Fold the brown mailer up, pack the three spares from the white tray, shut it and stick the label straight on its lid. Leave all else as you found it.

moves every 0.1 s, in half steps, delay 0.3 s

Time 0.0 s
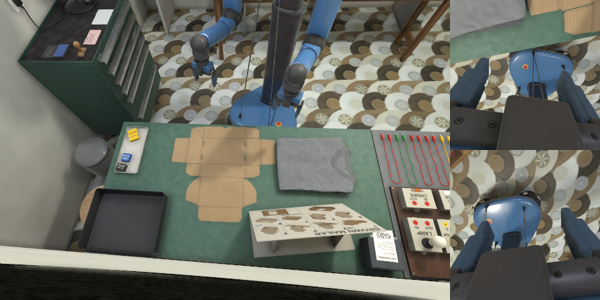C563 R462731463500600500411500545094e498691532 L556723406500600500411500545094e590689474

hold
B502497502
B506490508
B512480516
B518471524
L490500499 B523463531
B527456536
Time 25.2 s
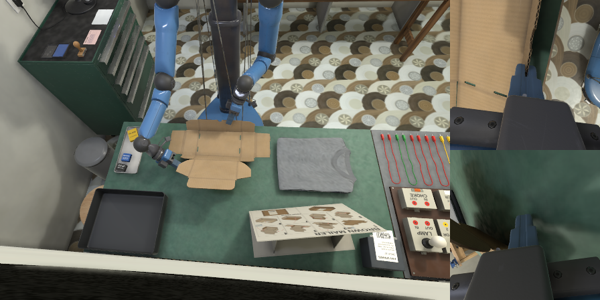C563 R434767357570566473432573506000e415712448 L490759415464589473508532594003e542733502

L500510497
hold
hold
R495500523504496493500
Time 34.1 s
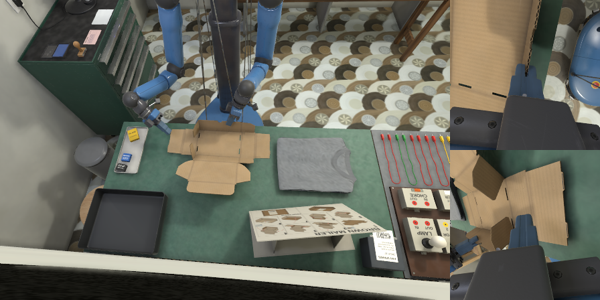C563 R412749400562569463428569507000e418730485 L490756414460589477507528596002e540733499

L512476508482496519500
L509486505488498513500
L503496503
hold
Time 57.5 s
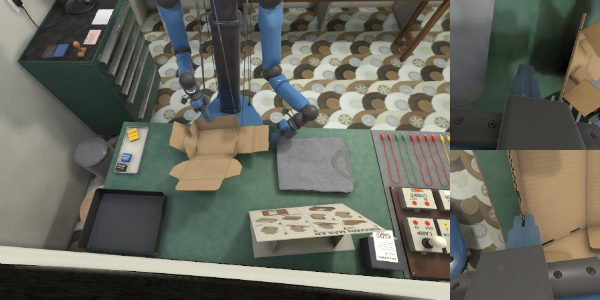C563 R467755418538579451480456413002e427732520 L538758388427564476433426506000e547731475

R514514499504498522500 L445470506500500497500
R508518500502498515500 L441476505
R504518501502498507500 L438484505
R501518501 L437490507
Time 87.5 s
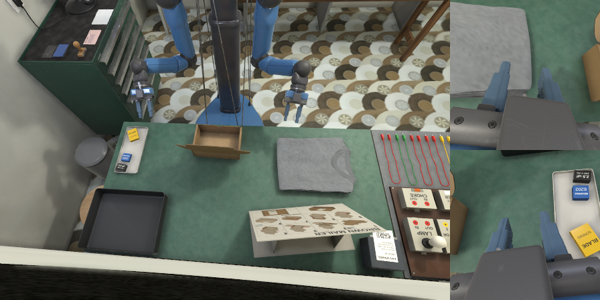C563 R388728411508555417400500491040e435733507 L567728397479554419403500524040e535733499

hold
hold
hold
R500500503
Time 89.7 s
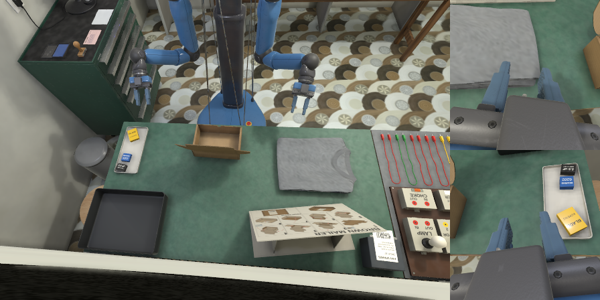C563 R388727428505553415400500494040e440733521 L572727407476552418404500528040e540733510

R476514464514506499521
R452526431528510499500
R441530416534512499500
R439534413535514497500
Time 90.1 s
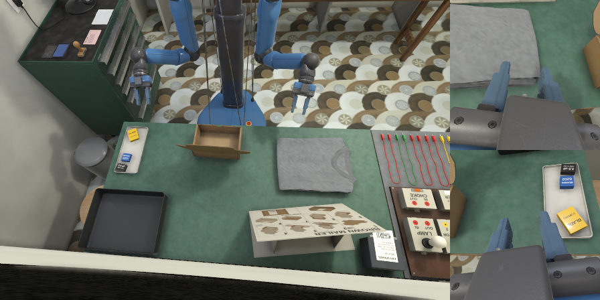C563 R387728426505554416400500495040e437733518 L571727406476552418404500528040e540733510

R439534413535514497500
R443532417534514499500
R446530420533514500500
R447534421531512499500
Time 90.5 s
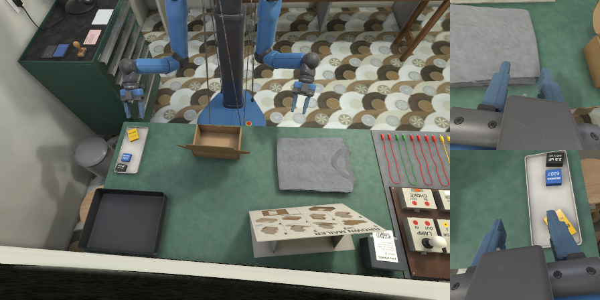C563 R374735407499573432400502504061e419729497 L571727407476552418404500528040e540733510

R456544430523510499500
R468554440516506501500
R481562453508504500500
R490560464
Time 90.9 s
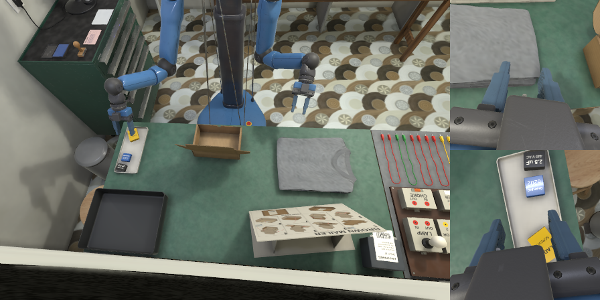C563 R363743389494587452401501513061e408719477 L572727407476552418404500528040e540733510

R496540480
hold
hold
hold
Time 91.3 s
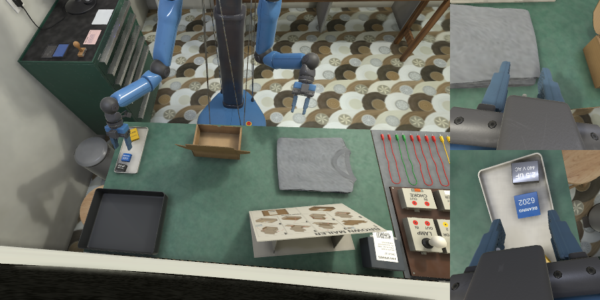C563 R359756379493590457401500516061e406714471 L571727407476552418404500528040e540733510

hold
hold
R499500501
R499498501
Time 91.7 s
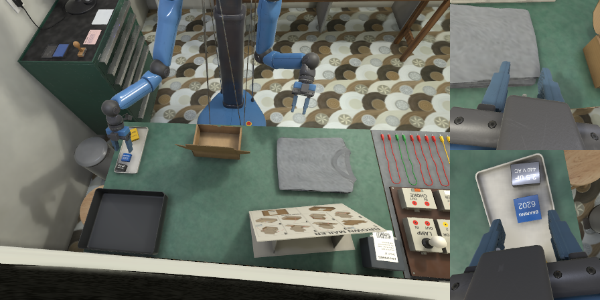C563 R359756380493590457401500516061e406715471 L571727407476552418404500528040e540733510

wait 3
R500508494
R501518487500498500500
R501522484
R499522486
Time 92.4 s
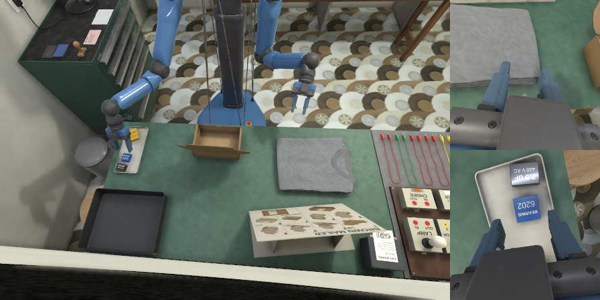C563 R359757379493590457401500516061e406714471 L571727407476552418404500528040e540733510

R500522489500498500500
R500522489
R500522492
R500522494
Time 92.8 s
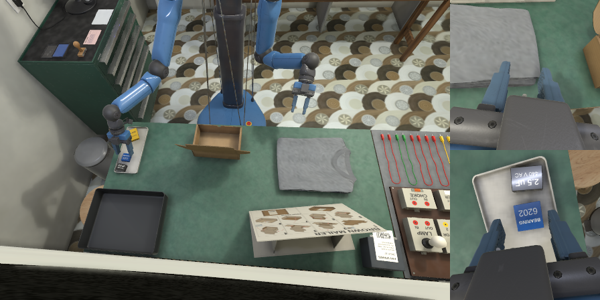C563 R359762376494590457401500514061e405713469 L571727407476552418404500528040e540733510

R500522494
R500520494
R501512499
hold
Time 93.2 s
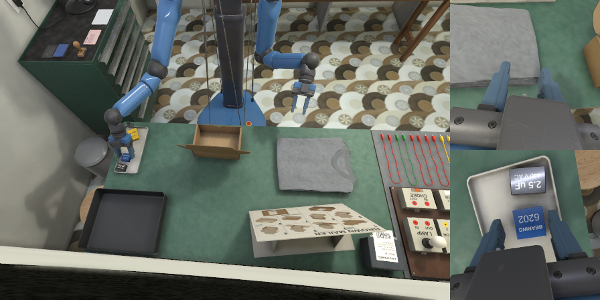C563 R358767374494590457401500514061e405711467 L571727407476552418404500528040e540733510

hold
hold
R500500500500500500460
R500500500500500500460
R500500500500500500460
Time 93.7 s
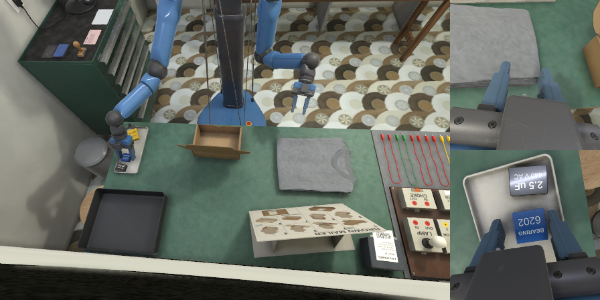C563 R359768374494590457401500514061e405711467 L571727407476552418404500528040e540733510

hold
hold
R500498500500500500460
R500498500500500500490
R500498500500500500490
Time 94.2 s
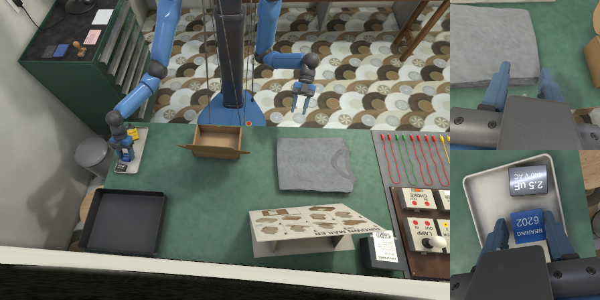C563 R359769374494590456401500514041e405711467 L571727407476552418404500528040e540733510

R500500500500500500490
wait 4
R500474506
R500448508
R501432514
R508426521
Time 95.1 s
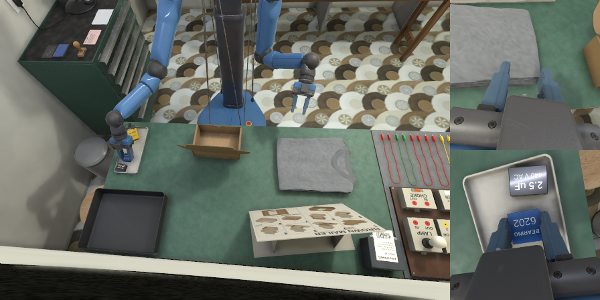C563 R359768374494590457401500514041e405712468 L571727407476552418404500528040e540733510

R524422527
R542426531
R572448531
R596470526500498500500
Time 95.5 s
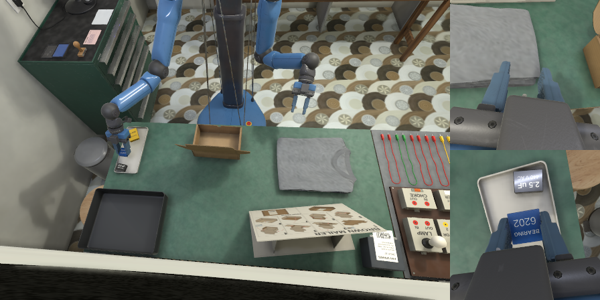C563 R360753378494590456401500514041e406714471 L571727407476552418404500528040e540733510

R606482524497498500500
R609486524
R609488524
R609486524
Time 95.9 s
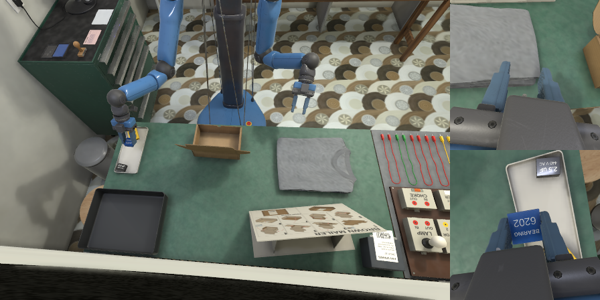C563 R377742384494589456401500514041e416721477 L571727407476552418404500528040e540733510

R609486524497498500500
R609486524
R609488524
R607492520
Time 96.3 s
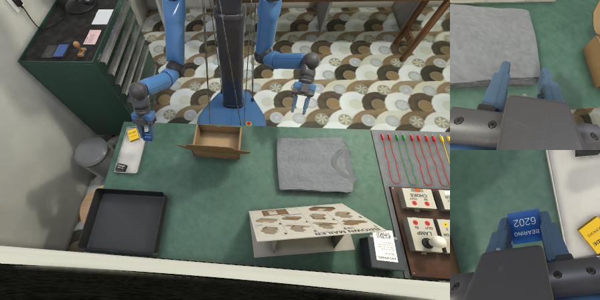C563 R400739390494589455401500513041e426726484 L571727407476552418404500528040e540733510

R605498516
R602502513501498499500
R601508512
R602510510501498499500
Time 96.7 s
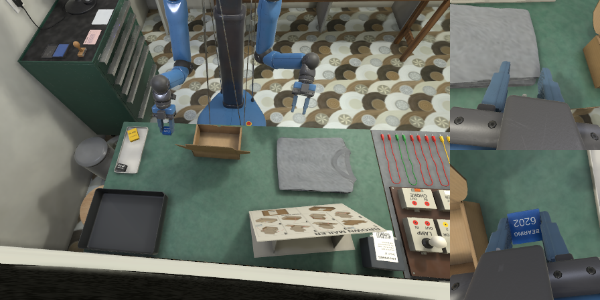C563 R423737395493588454401499513041e434729489 L571727407476552418404500528040e540733510

R601510509503498500500
R598512509
R592520506503498497500
R579530502503498497500
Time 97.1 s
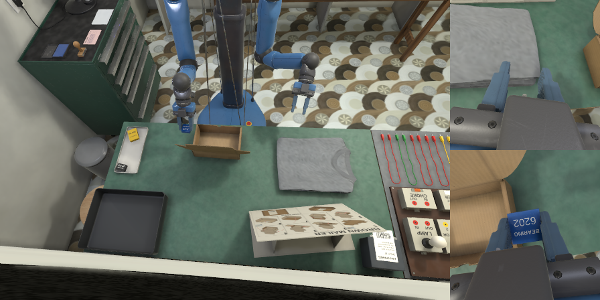C563 R446739397494589455401499512041e441729491 L571727407476552418404500528040e540733510

R552546496
R528558490
R508560488
R500556489
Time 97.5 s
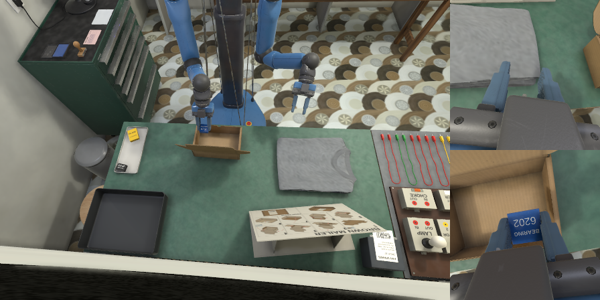C563 R465744398495590456401500511041e445729491 L572727407476552418404500528040e540733510

R497552489500500500500
R498546490
R498538493
R500532494
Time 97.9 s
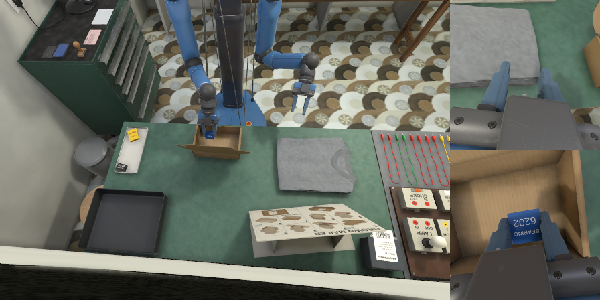C563 R467758396495590457401500511041e445729493 L571727407476552418404500528040e540733510

R498528496
R498524496
R500514497
R500504500
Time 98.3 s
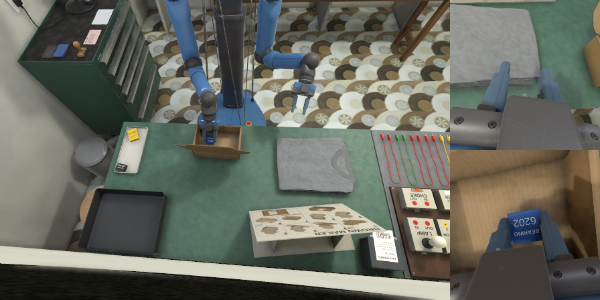C563 R466766394495590457401500511041e444730493 L571727407476552418404500528040e540733510

hold
hold
R500498500500500500513
hold
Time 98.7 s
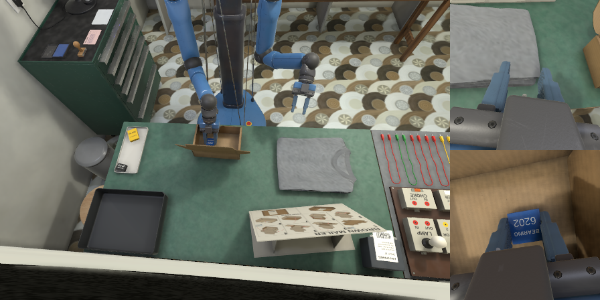C563 R466769393495590457401500511041e444730494 L571727407476552418404500528040e540733510

hold
hold
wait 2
R501496501
R500480503497500500500
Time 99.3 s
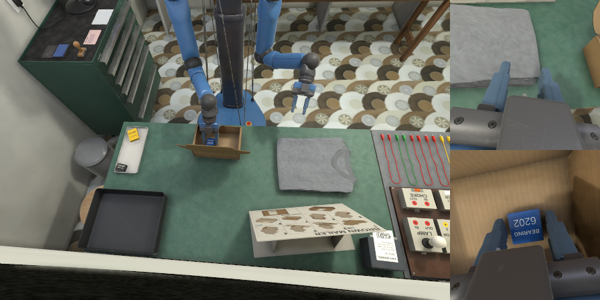C563 R466769393495590457401500511054e444730493 L571727407476552418404500528040e540733510

R500460506493500502500
R500444508490500502500
R502436510489500500500
R502428513486500501500
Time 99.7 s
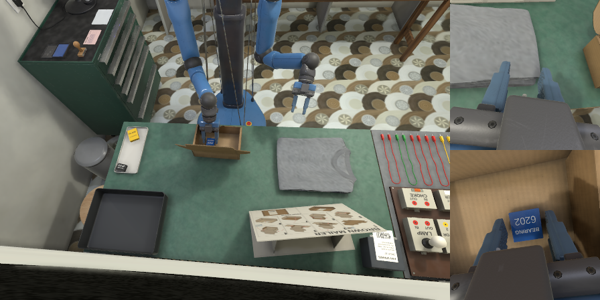C563 R466764394495589454401500511054e444730495 L571727407476552418404500528040e540733510

R496422516483500504500
R475424521485496502500
R450436522487492502500
R420464522496490502500
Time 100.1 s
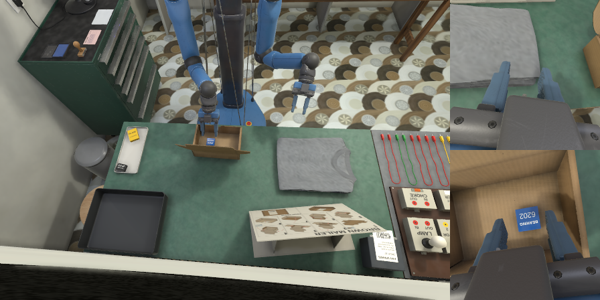C563 R466748397494583445401500511054e444731498 L571727407476552418404500528040e540733510

R400488520501488501500
R393500516504486501500
R393504516507486501500
R395504517507486501500
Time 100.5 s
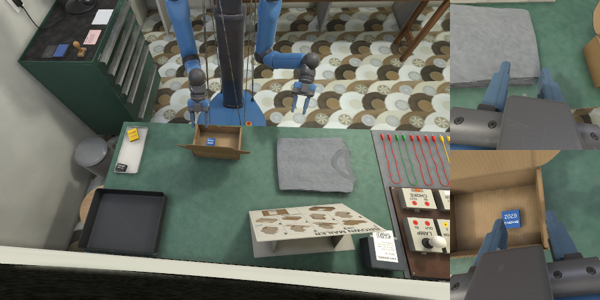C563 R447740402499581441400499502054e439732504 L571727407476552418404500528040e540733510

R395504517506486503500
R392504517506486503500
R392504517506486503500
R393504516507486501500
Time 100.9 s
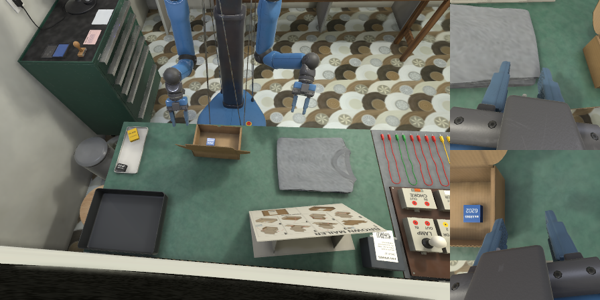C563 R424740405505583445401499490054e434732505 L571727407476552418404500528040e540733510

R393502516507488501500
R392502517506488503500
R393504518506486503500
R395504517507486501500
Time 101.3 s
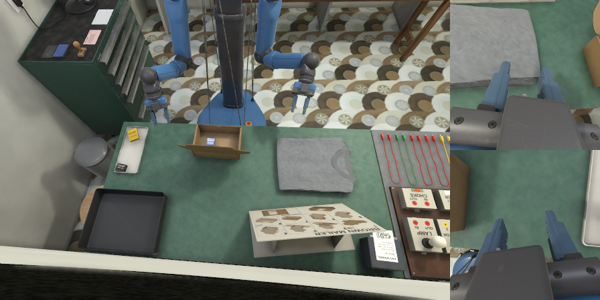C563 R403741408509586449402499481054e428731500 L571727407476552418404500528040e540733510

R395502517507486501500
R392502517506486503500
R394506514506486503500
R414524505506488503500
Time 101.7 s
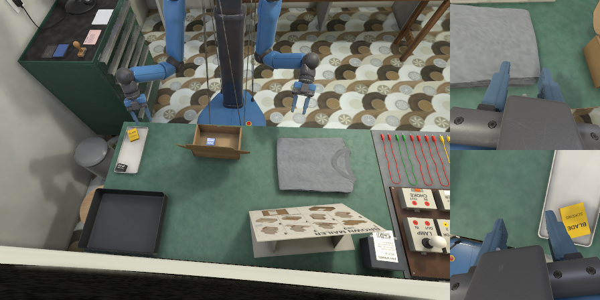C563 R380742412514588455405500470054e416728493 L571727407476552418404500528040e540733510

R437544491504492501500
R471558479
R500560473501500501500
R511540480
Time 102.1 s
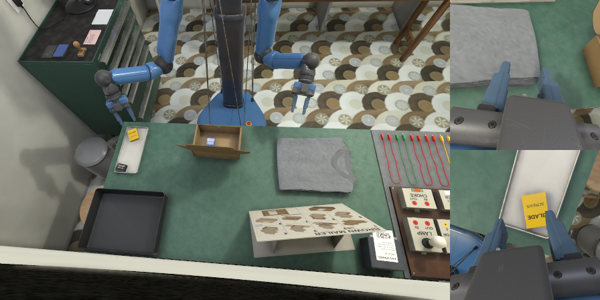C563 R360747413518590459408500461054e405722488 L571727407476552418404500528040e540733510

hold
hold
hold
R504510496500500500517
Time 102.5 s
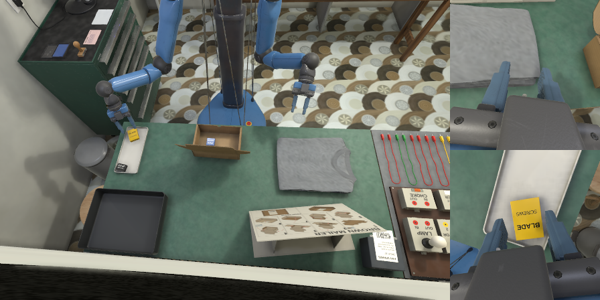C563 R361756409518590460408500460054e405722487 L571727407476552418404500528040e540733510

R508520488500502500500
R509522487
R509522487499502501500
R508522488499502501500
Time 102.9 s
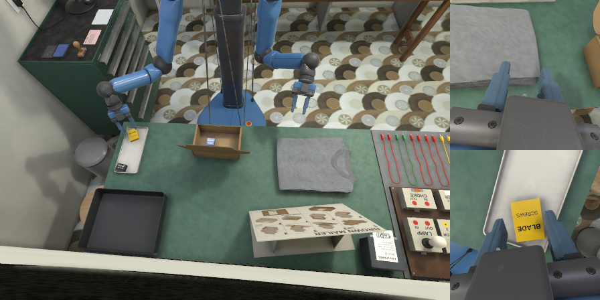C563 R361758408517590460408500461057e406722487 L571727407476552418404500528040e540733510

R508522491500502500500
R505522494
R503522494
R503522494
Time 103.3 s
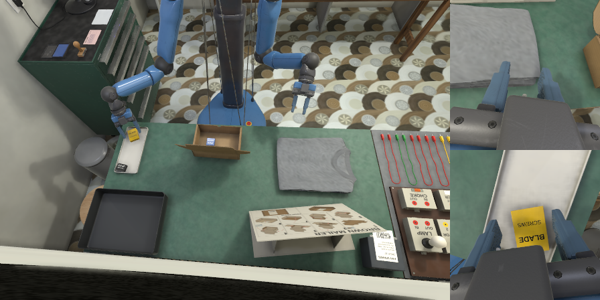C563 R363764405516590459407500462071e407723487 L571727407476552418404500528040e540733510

R503520494
R501512499
R500504500
hold
